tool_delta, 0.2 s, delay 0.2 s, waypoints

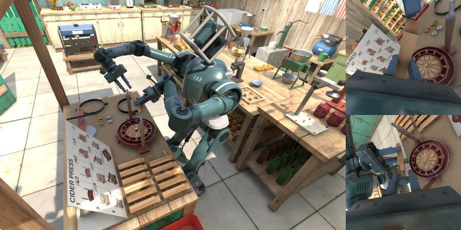R -228 522 844, 59 75 -29, -80 55 -22, 27. L -164 577 779, -80 56 -22, 28 68 68, 29. Base. Camera 846, 3 64 77, 100 -5 0

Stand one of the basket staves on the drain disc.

R499497522500500500500 L500499500500500501491 B500500500
